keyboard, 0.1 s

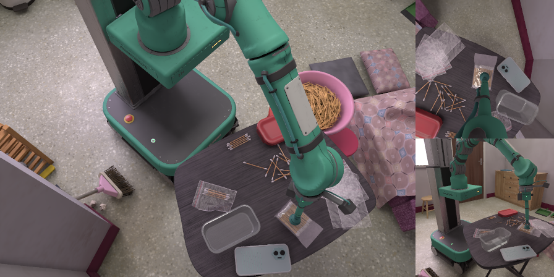R 247 918 162, 9 98 -18, -48 -11 -87, 0. Camera 1584, 0 91 42, 100 0 0

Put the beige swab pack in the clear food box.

> a6 r10 s1 k2 q3 j1
